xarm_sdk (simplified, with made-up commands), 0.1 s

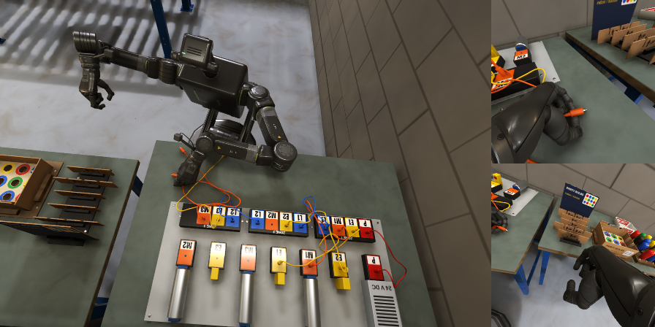R 421 -321 985, 0 26 -97, 100 0 0, 12, tips 18 27 106, 17 66 108, 7 43 74, -10 40 66, -21 39 59. L 559 20 817, 8 -50 -86, -99 -16 0, 6, tips 18 -28 107, 19 -54 109, 7 -44 74, -10 -40 66, -21 -39 59. Base. Camera 878 362 1742, -47 -9 -88, -33 94 8
right.set_servo_cartesian([421.1, -320.7, 984.8, 179.9, -15.0, 89.9])
right.set_gripper_position(109)
right.move_thumb(17.5, 27.5, 105.8)
right.move_index(17.2, 66.5, 108.0)
right.move_middle(6.7, 43.1, 74.3)
right.move_ring(-9.9, 39.7, 65.7)
right.move_little(-21.1, 39.2, 59.3)
left.set_servo_cartesian([558.9, 19.9, 817.2, 180.0, -30.3, -80.7])
left.set_gripper_position(50)
left.move_thumb(17.6, -28.3, 106.6)
left.move_index(19.3, -54.0, 108.7)
left.move_middle(6.7, -43.9, 74.0)
left.move_ring(-9.9, -40.0, 65.9)
left.move_little(-21.2, -38.9, 59.4)
base.move(0.0, 0.0, 0.0)

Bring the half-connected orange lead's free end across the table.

right.set_servo_cartesian([421.2, -320.5, 984.8, 179.9, -14.9, 89.9])
right.set_gripper_position(114)
right.move_thumb(17.5, 27.4, 105.9)
right.move_index(17.3, 67.0, 107.8)
right.move_middle(6.7, 43.4, 73.9)
right.move_ring(-10.0, 39.7, 65.8)
right.move_little(-21.3, 39.0, 58.7)
left.set_servo_cartesian([559.0, 19.8, 816.8, 180.0, -30.4, -80.7])
left.set_gripper_position(0)
left.move_thumb(18.6, -40.3, 101.6)
left.move_index(21.3, -44.0, 101.6)
left.move_middle(6.7, -43.9, 72.0)
left.move_ring(-9.9, -40.0, 63.9)
left.move_little(-21.2, -38.9, 58.4)
